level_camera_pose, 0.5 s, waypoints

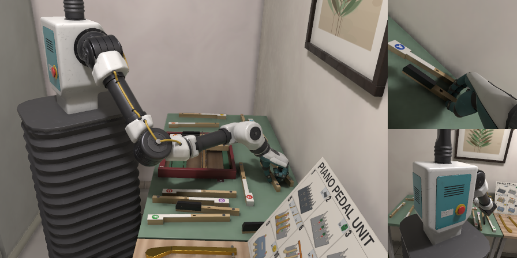R 293 648 1002, 4 100 0, 99 -4 12, 8, tips 15 34 124, 24 58 125, 6 57 125, -10 40 65, -21 39 59. Base. Camera 665, 1 42 91, 100 -2 0
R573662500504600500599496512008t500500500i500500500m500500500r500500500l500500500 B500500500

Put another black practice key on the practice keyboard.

R573658501504600500599496512000t501515495i499494498m500491496r500500494l501501496
